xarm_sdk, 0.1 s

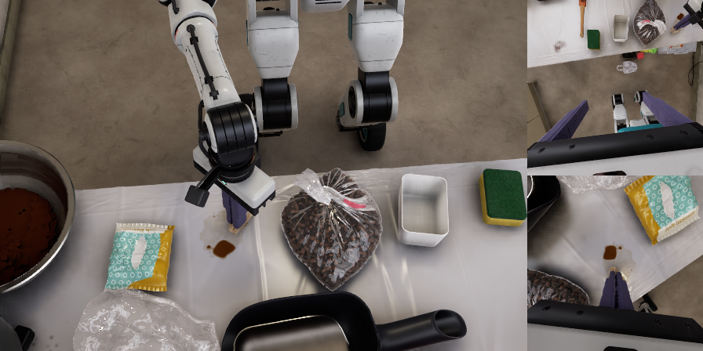R 631 -250 16, 1 0 -100, -74 -68 0, 3. L 392 126 370, 0 0 -100, 0 -100 0, 128. Camera 1117 -248 958, -51 5 -86, 8 100 0
right.set_servo_cartesian([630.9, -249.7, 15.9, -179.9, -0.4, -47.5])
right.set_gripper_position(18)
left.set_servo_cartesian([392.1, 126.5, 369.9, 180.0, 0.0, 0.0])
left.set_gripper_position(850)

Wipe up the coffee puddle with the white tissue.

right.set_servo_cartesian([622.4, -253.1, 15.6, -179.9, -0.1, -47.5])
right.set_gripper_position(37)
left.set_servo_cartesian([392.0, 126.5, 369.9, 180.0, 0.0, 0.0])
